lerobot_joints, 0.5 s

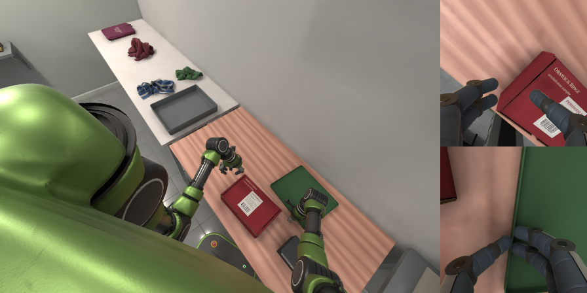R joints -4 11 62 8 -99 17, 480 -185 19, 20 -5 -98, 95 -23 21, 0, tips 0 -10 145, 12 8 147, -12 3 146. L joints 7 -6 106 39 -90 107, 445 197 177, 0 0 -100, 34 -94 0, 40, tips 0 29 146, 12 -28 147, -12 -28 146. Torso joints 812. Base. Camera 92 38 1005, 46 30 -84, 54 -84 0
{"right_j1.pos": -4.1, "right_j2.pos": 10.7, "right_j3.pos": 61.7, "right_j4.pos": 8.2, "right_j5.pos": -99.1, "right_j6.pos": 16.8, "right_grip.pos": 0, "right_thumb_x.pos": 0.0, "right_thumb_y.pos": -10.4, "right_thumb_z.pos": 144.6, "right_index_x.pos": 11.5, "right_index_y.pos": 8.3, "right_index_z.pos": 146.6, "right_middle_x.pos": -11.5, "right_middle_y.pos": 3.5, "right_middle_z.pos": 145.7, "left_j1.pos": 7.1, "left_j2.pos": -6.0, "left_j3.pos": 106.4, "left_j4.pos": 38.8, "left_j5.pos": -89.7, "left_j6.pos": 106.6, "left_grip.pos": 32, "left_thumb_x.pos": 0.0, "left_thumb_y.pos": 29.4, "left_thumb_z.pos": 145.7, "left_index_x.pos": 11.5, "left_index_y.pos": -28.1, "left_index_z.pos": 146.7, "left_middle_x.pos": -11.5, "left_middle_y.pos": -27.8, "left_middle_z.pos": 146.3, "t1.pos": 811.7, "forward.pos": 0.0, "left.pos": 0.0, "turn_left.pos": 0.0}

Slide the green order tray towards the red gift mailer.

{"right_j1.pos": -4.2, "right_j2.pos": 10.5, "right_j3.pos": 62.2, "right_j4.pos": 7.8, "right_j5.pos": -99.6, "right_j6.pos": 15.9, "right_grip.pos": 19, "right_thumb_x.pos": 0.0, "right_thumb_y.pos": -25.5, "right_thumb_z.pos": 145.7, "right_index_x.pos": 11.5, "right_index_y.pos": 22.9, "right_index_z.pos": 146.7, "right_middle_x.pos": -11.5, "right_middle_y.pos": 21.8, "right_middle_z.pos": 146.7, "left_j1.pos": 7.1, "left_j2.pos": -6.0, "left_j3.pos": 106.4, "left_j4.pos": 38.8, "left_j5.pos": -89.7, "left_j6.pos": 106.6, "left_grip.pos": 32, "left_thumb_x.pos": 0.0, "left_thumb_y.pos": 29.5, "left_thumb_z.pos": 145.6, "left_index_x.pos": 11.5, "left_index_y.pos": -28.3, "left_index_z.pos": 146.6, "left_middle_x.pos": -11.5, "left_middle_y.pos": -27.9, "left_middle_z.pos": 146.3, "t1.pos": 811.6, "forward.pos": 0.1, "left.pos": 0.0, "turn_left.pos": 0.0}
